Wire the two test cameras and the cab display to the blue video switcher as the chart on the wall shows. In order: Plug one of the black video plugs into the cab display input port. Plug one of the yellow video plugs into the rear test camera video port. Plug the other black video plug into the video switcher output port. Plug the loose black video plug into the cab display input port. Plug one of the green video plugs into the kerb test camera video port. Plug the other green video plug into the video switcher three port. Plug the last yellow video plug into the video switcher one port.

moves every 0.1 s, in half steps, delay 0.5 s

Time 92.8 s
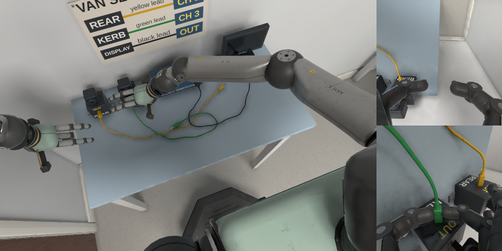C566 R436694356430571500431432475006t500485628i523578645m500509630r477577645e558619340 L390667313493597525404500472030t500524629i523398630m500477631r477398629e403586224

R503498497m500501500
Rt500499500
Rt500499500m500501500
Rt500497500m500502500
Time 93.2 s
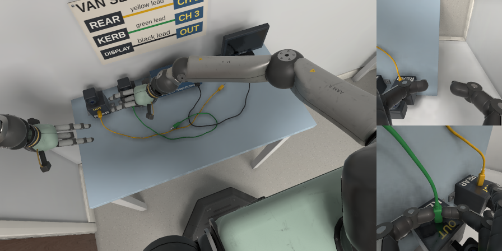C566 R436693356429571501431432475006t500485628i523578645m500509630r477577645e558619340 L390667314493597525404500472030t500524629i523398630m500477631r477398629e403585224

Rt500493501i500508496m500508500r500508496
R501498497i500514492r500515491
Rt500497501i500514492m500505500r500519488
Rt500501501i500513491r500516490
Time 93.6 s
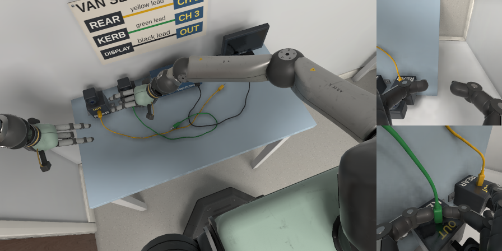C566 R436693356429570501432432475010t500484628i523578645m500511631r477577645e559619341 L390668314493597525404500472030t500524629i523398630m500477631r477398629e402586224

Rt500502500i500511492r500511492
R504498499t500502500i500509494r500506495
hold
R506498500i500503497
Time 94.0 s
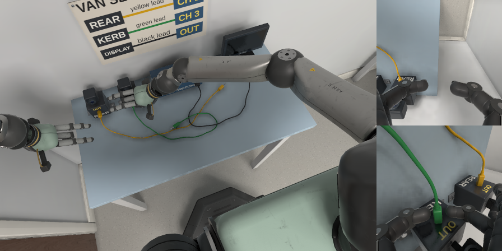C566 R436694356429570501432432475022t500478628i523587640m500518631r477587640e559619340 L390667314493597525404500472030t500524629i523398630m500477631r477398629e402586224

Rr500501499
R504498499
hold
hold
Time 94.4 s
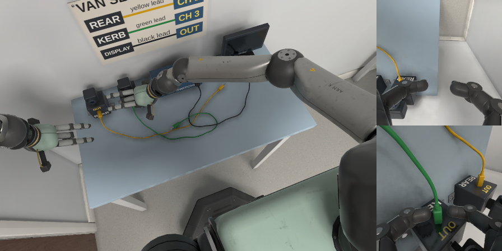C566 R436694356429570501432432475021t500480629i523600631m500518631r477601630e559619340 L390667314493597525404500472030t500524629i523398630m500477631r477398629e403586224

R520464485501500497500 Lt500503500m500497500
R538428470501500496500e539456533
R546406457503500490500
R555408450505500484500 L510498499501496502500
R576430463506500481500 L539506508501484502500
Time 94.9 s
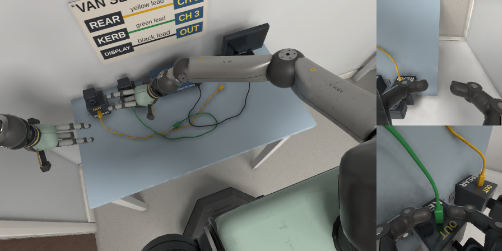C566 R436694356429570501432432475021t500480629i523602629m500518631r477602629e559619341 L390667314493597525404500472030t500524629i523398630m500477631r477398629e403586224

R604456483507500478500 L573516521500468500500
R623476500507500478500e568456525 L602522533500458500500
R626488510506500481500e570464520 L614524535502454499500
R627492511505502479500e570464518 L615526534502450499500
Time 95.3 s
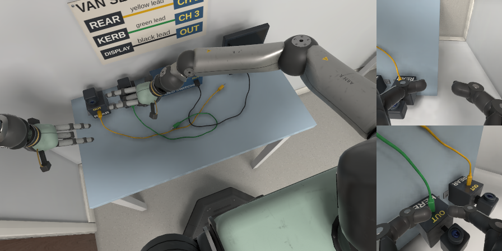C566 R442681351432573502429434474021t500480629i523602629m500518631r477602629e567611346 L390667314493597525404500472034t500527629i523398630m500475631r477398629e402586224

R624494510505500479500 L615526532502450499500
R623494508505500479500 L615526532504450499500e530488619
R626492510505500479500 L617524534504448499500e545484630
R626494510507500478500 L617526532502450499500
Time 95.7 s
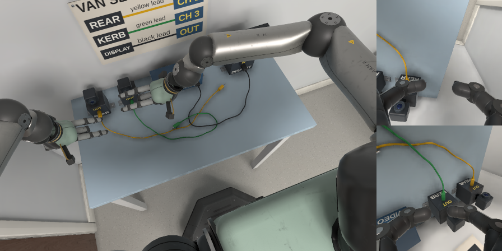C566 R462671347443582506421447470021t500480629i523602629m500518631r477602629e578601352 L403671318488597523412500453035t500527629i523398630m500474631r477398629e403584231

R626496510507500478500 L617526534504450499500
R624494510505500479500 L615524534504450499500e583498624
R626494510505502479500e570470489 L615526534504450499500e596496619
R626494510505502479500e568452483 L615526534504450499500e605506610
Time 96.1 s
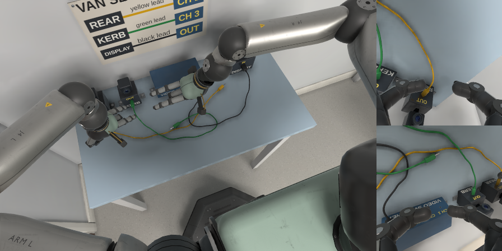C566 R489670350455588511414460468021t500480629i523602629m500518631r477602629e595594354 L428677325481597518435502424035t500527629i523398630m500474631r477398629e407580254

R622494509505500479500e564444478 L610526530502452499500e603506591
R619494508506500481500e563450474 L591520526502462499500e591510568
R616494506506500481500e562452470 L570516518502472499500
R597494505505500484500e552468474 L539508508502484499500
